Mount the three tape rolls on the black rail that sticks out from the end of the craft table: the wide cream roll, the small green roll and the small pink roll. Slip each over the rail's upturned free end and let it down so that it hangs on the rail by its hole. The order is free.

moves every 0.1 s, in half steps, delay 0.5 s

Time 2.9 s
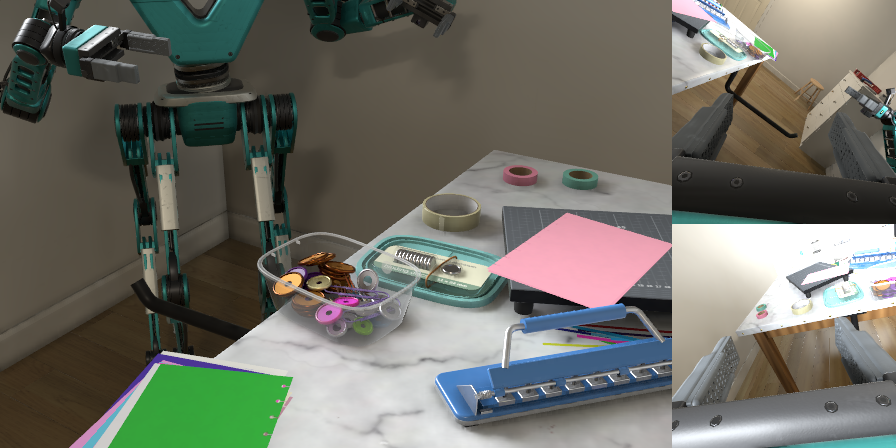C525 R430579566594507468467518407094e348615638 L541578642464507407415457530094e500597727

hold
L500504484502500498500
L500510460506498495500
L502518436511498491500
L502524417515498489500
L503526405515496489500
L502528397517496486500
L502530393519496486500
L504530395517494486500
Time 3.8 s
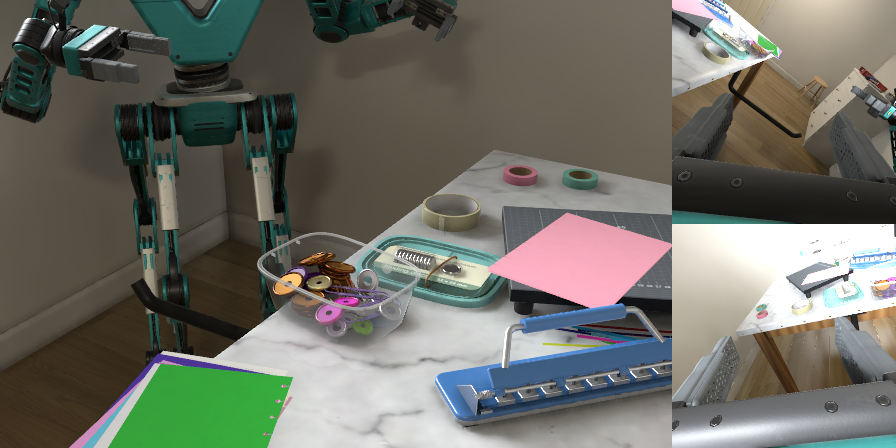C525 R430579566594507468467518407094e348615638 L541580636465511407414458528094e502597727

L504530395517494486500
L504528395517496486500
L504528393519496486500
L504530393519494486500
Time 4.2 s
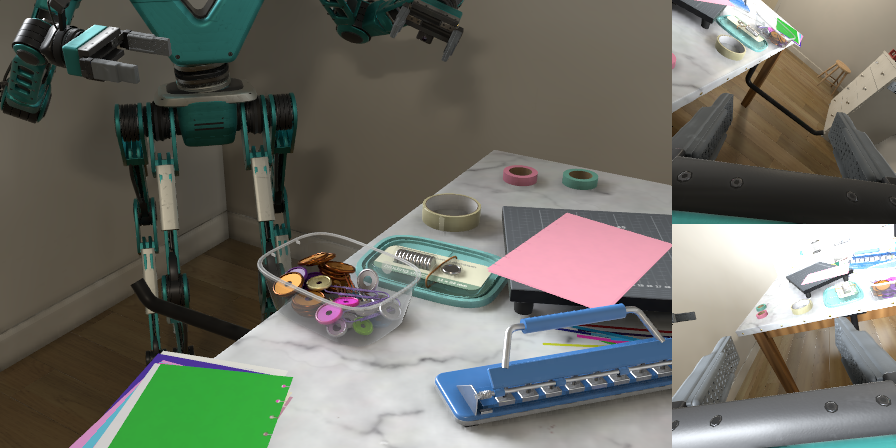C525 R430579566594507468467518407094e348615638 L541586614468525409409464522094e516596722

L505528401517494486500
L504522417513496489500
L503520425511498489500
L506520433511496491500
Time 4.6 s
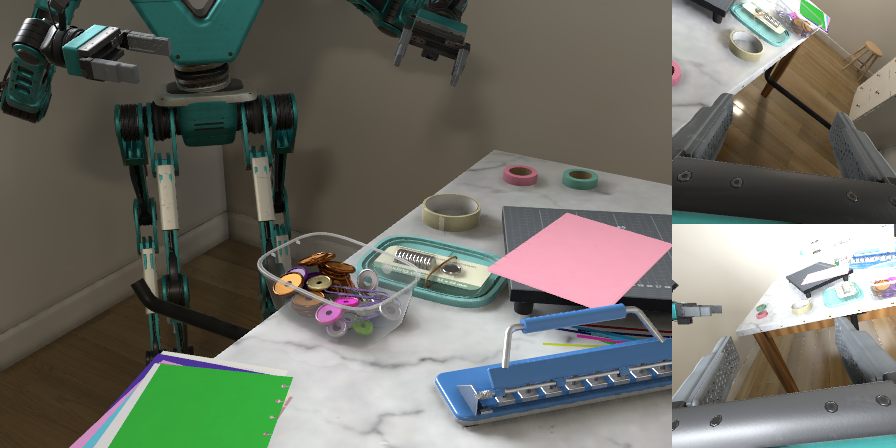C525 R430579566594507468467518407094e348615638 L542592591474540412406471515094e537591711

L508518437511496491500e511504425
L506516439511496491500e493534424
L504518431511496491500e482546413
L504524413513496489500
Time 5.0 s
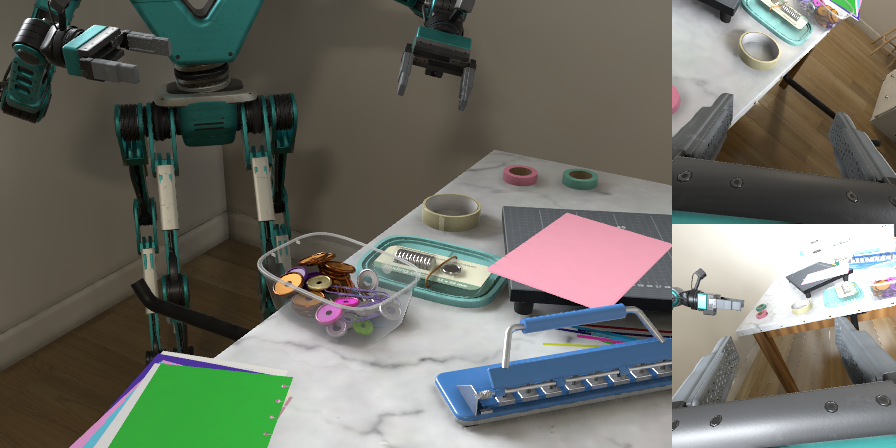C525 R430579566594507468467518407094e348615638 L542598571480552417403478509094e556579692

L505528399517496488500
L502526397517496486500
L501524403517498486500
L502522415515498489500
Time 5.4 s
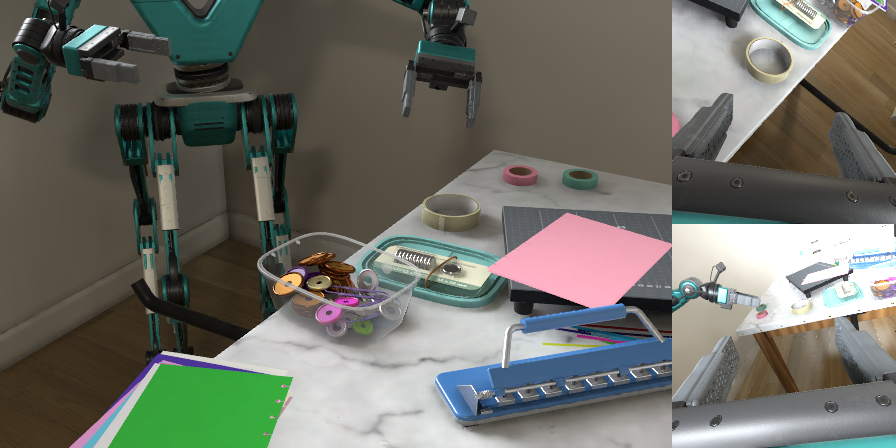C525 R430579566594507468467518407094e348615638 L544602556486560421401485505094e559578675

L502516432511498491500
L501512452507498493500
L501508468504498496500
L499506486502498498500
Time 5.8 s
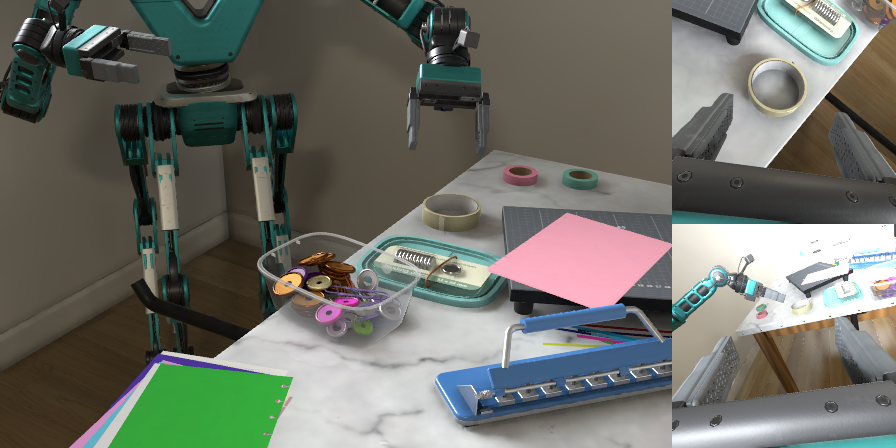C525 R430579566594507468467518407094e348615638 L544607535494570429400493502094e551586649

L500500496
hold
L500500500
L500508500
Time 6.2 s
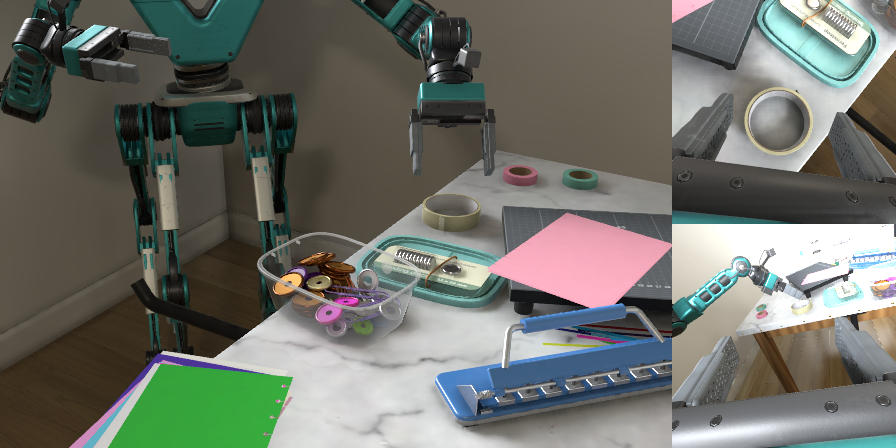C525 R430579566594507468467518407094e348615638 L545611522499575434400499500094e543583631

L500528500
L500544500
L500550498
L500546498
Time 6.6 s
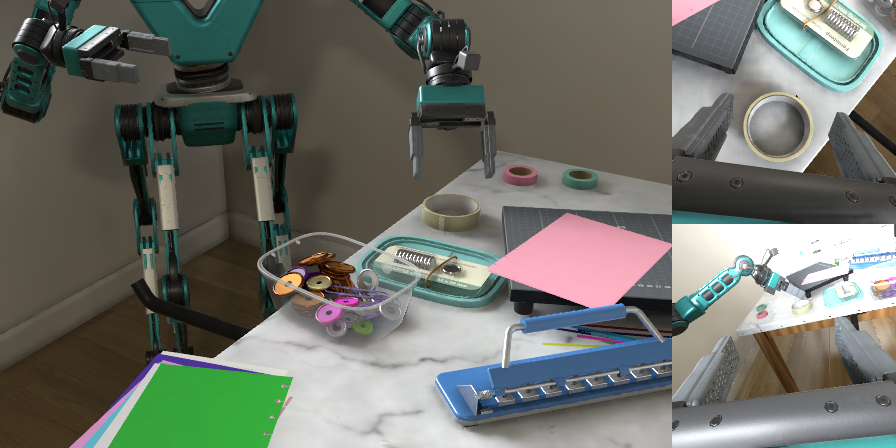C525 R430579566594507468467518407094e348615638 L545611521500576435400500500094e542583629

L500542500
L500528500
L500514500
hold
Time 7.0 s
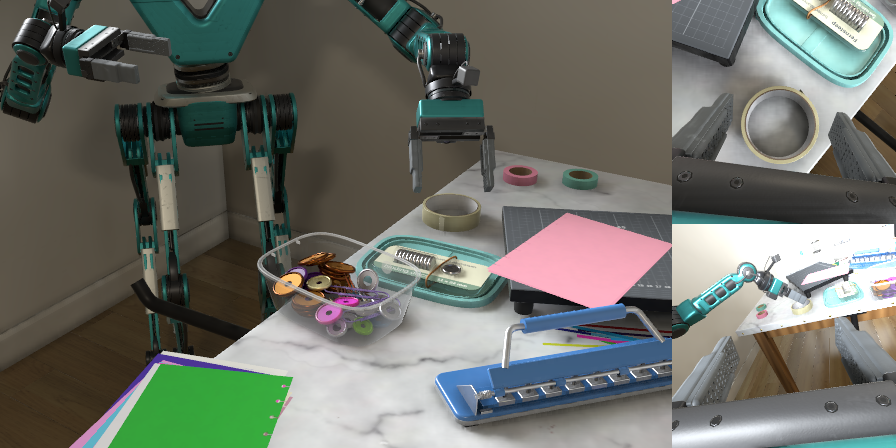C525 R430579566594507468467518407094e348615638 L545618521500576435400500500094e541584630

hold
L498500500500500500460
L498500500500500500460
L500500500500500500460
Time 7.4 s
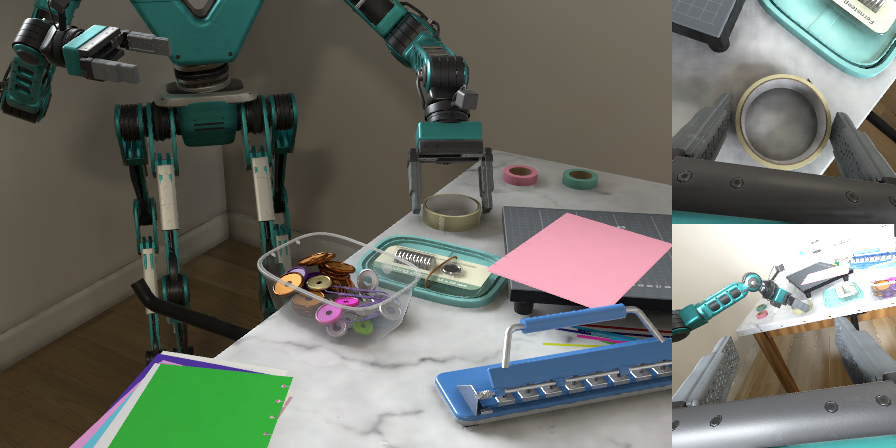C525 R430579566594507468467518407094e348615638 L545625520500576435400500500094e539587630

L500500500500500500460
L500500500500500500490
L500500500500500500490
L500498500500500500490
R508502495500500504500 L500480500
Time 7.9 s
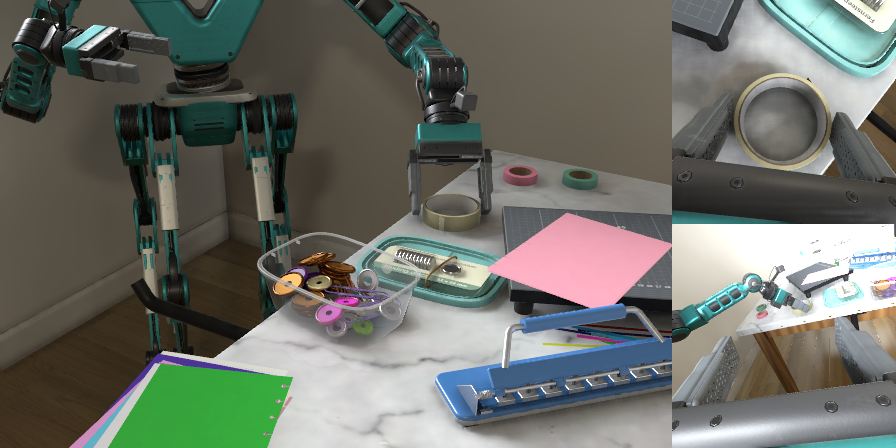C525 R430579566594507468467518407094e348615638 L545626520500576435400500500089e539587630

R515504491503500508500 L500458500
R523506486503498512500 L490440503503502508500
R529508483505496514500 L474434504506504518500
R534510479505498516500 L459448508508504525500
R538512476506498518500 L449468511509504529500
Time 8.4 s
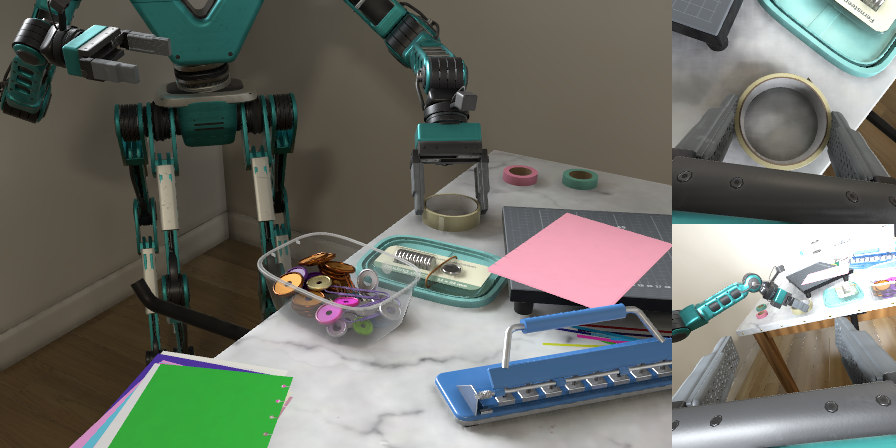C525 R430579565594507468467518407094e348615638 L544625520500576435400500500084e539587630

R544512476506496520500 L445484511509506533500
R546512474508496521500 L445492511509506535500
R546512472508496523500 L445494513509506533500
R546512474506496524500 L445494513509506533500e483512492
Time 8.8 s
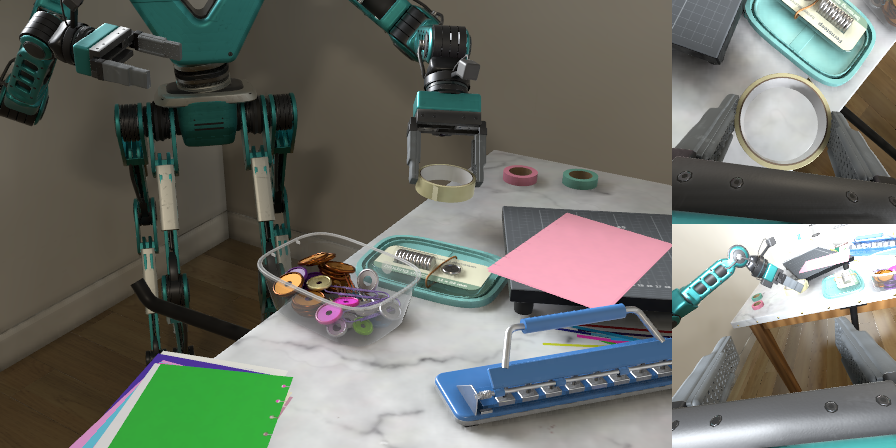C525 R436580562594517470467518407094e350614630 L541612521493577437400491501084e541583629

R546512474506496522500 L445494511509506533500
R546512472508498521500 L445494513511506533500
R546512472508498523500 L445492513511506533500
R544512474506496524500 L445490513509506535500
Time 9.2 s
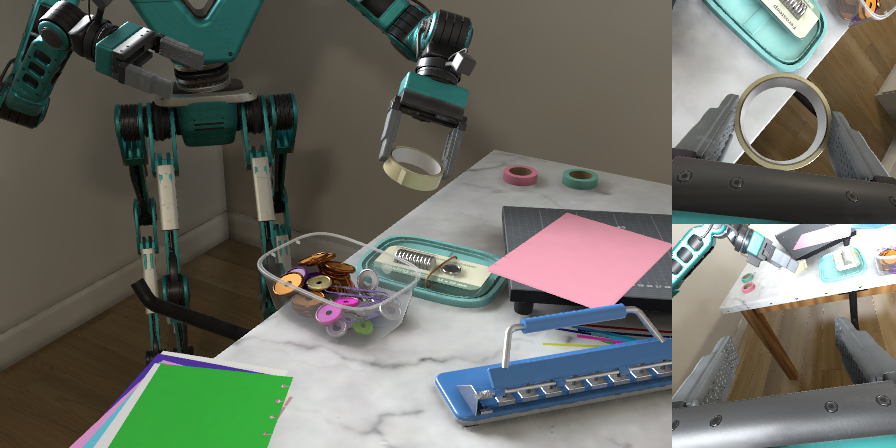C525 R445583556591533474467518407094e355610616 L529609524471577443406467503084e540583627

R544512474506496522500 L445492513509506535500
R544512472508496521500 L447490513509506533500
R544512474508496521500 L447490511509506533500
R542510476506498520500 L447490511509506533500
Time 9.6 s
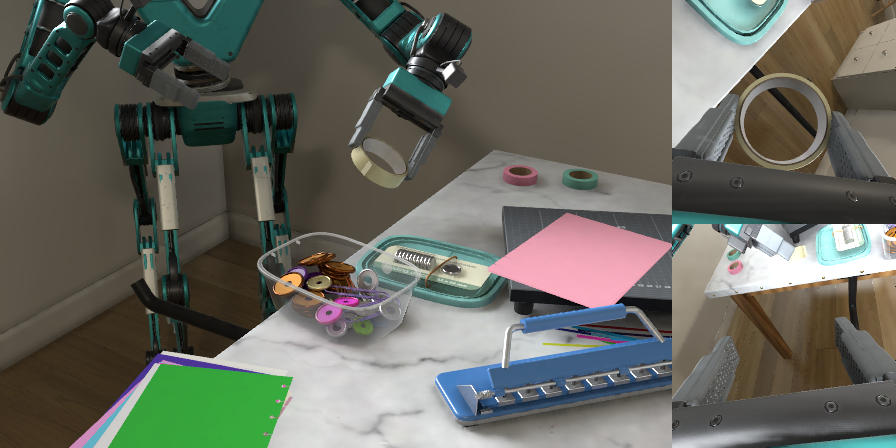C525 R456586550584549478466517407094e364604603 L517607527450571450417444504084e537585626

R536508479504498518500 L447490513509506533500
R530508479504498518500e548466479 L451490513509506531500
R526506481505498514500 L457492510509504527500
R523506486505498510500 L465492507506504524500
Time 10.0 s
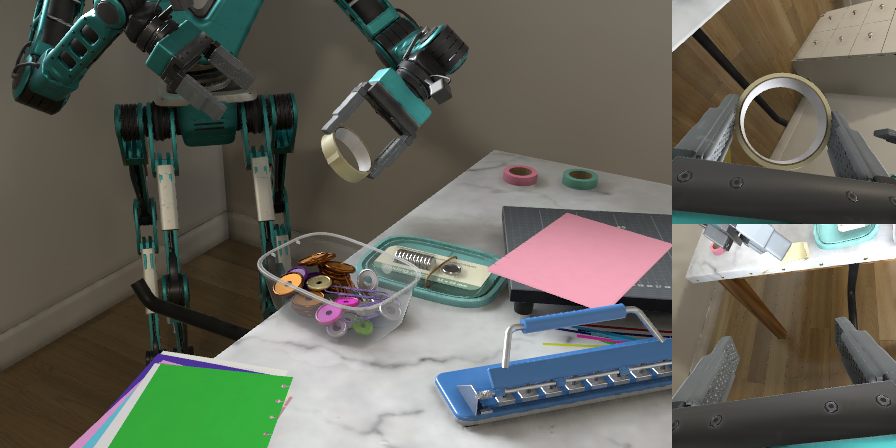C525 R466589544575564484467517407094e374596592 L504605530431558458435424503084e533588624

R517504490503500508500 L472492507504504518500
R513502493501500508500 L480496506503502512500
L490498503503502506500
R502500498
